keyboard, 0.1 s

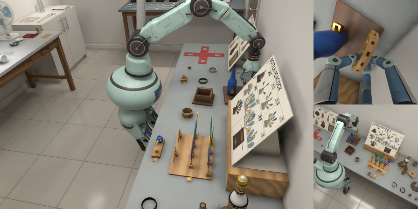R 473 774 1209, 0 100 0, 98 0 -18, 11, tips 0 -23 145, 7 7 144, -4 7 145. Base. Camera 1650, -4 59 81, 100 8 0

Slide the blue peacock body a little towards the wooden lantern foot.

> a7 w5 e1 x11
